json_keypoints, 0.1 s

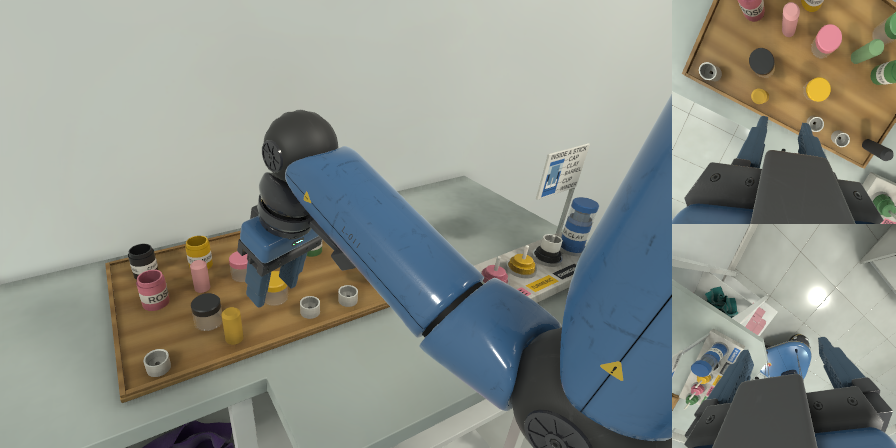R 637 -213 205, 0 0 -100, -17 -99 0, 94. L 358 515 103, 19 23 -95, 77 -64 0, 45. Base. Camera -103 397 475, 86 6 -51, 8 -100 1
{"right": {"points": [636.5, -213.4, 325.4, 646.5, -157.2, 205.4, 627.1, -269.5, 205.3]}, "left": {"points": [334.7, 486.8, 217.5, 382.9, 493.7, 103.2, 333.0, 535.4, 103.1]}, "base": [0.0, 0.0, 0.000]}

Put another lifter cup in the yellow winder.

{"right": {"points": [636.6, -213.0, 325.4, 646.5, -156.8, 205.5, 627.1, -269.2, 205.4]}, "left": {"points": [315.5, 537.9, 216.9, 361.2, 548.7, 101.8, 307.2, 584.9, 102.1]}}
